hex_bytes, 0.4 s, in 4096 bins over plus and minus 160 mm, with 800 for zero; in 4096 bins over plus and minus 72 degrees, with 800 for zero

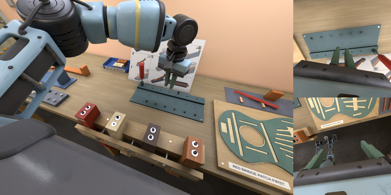R 404 146 -37, 0 100 0, 94 0 -34, 110. L 100 308 355, -2 100 -1, -77 0 64, 15. Base. Head 20 48. Camera 449, 0 74 67, 100 0 0

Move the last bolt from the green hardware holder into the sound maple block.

8008008008008008000004A77209C67FF7FA65CDC6800800800800800
